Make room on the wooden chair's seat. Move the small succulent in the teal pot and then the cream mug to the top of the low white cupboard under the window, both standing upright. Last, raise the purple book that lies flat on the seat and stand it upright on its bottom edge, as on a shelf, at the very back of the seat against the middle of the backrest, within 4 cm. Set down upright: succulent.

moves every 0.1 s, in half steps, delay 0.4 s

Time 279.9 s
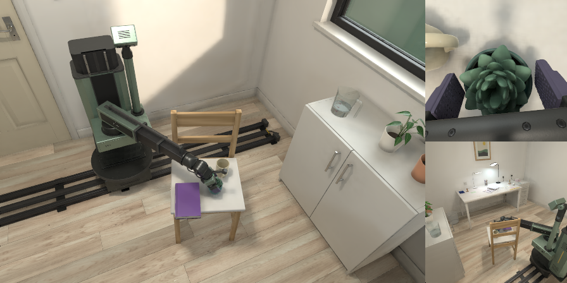C547 R526843487548587508517500401094e483800497

R500500500500500500460
R500500500500500500460
R500500500500500500460
hold
R500500500500500500490
R500500500500500500490
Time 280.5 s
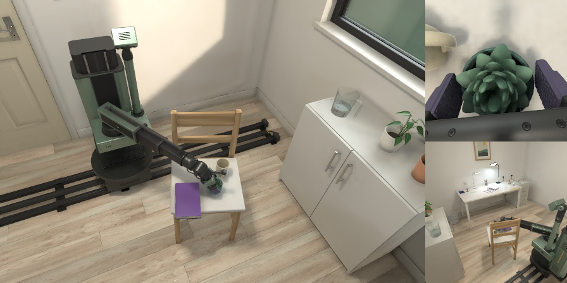C547 R526844487549587508517500401094e482802497

R500500500500500500490
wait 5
R500496500
R500488500e500490500
R500480500e500482500
R500474500e500474500
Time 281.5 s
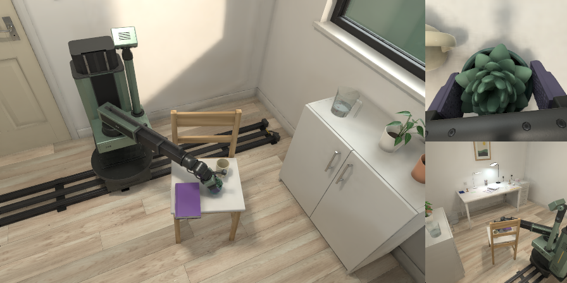C547 R526844487549587508517500401082e482802497

R498466499e498468499
R498460499e498462499
R500454500e497458501
R500448500e496458501
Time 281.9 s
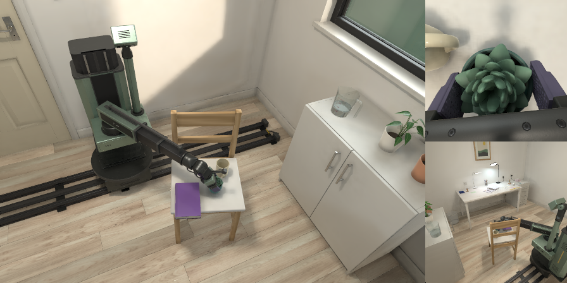C547 R526841487549587508517500401082e482799497

R500442500e494456500
R500442500e494456500
R500444500e496458501
R500446500e497458501
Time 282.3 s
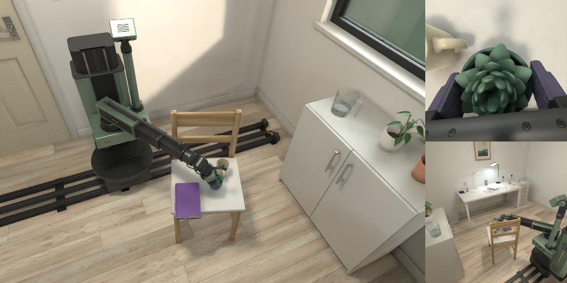C547 R526832487549587508517500401082e482791497

R500444500e497458501
R498444499e497458501
R498446499e497458501
R500446500e499458502
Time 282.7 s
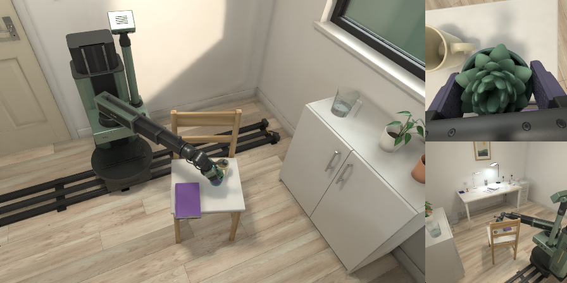C547 R526822487550586509517500401082e481781497

R500446500e499456502
R500444500e497458501
R500444500e497456501
R500444500e497458501
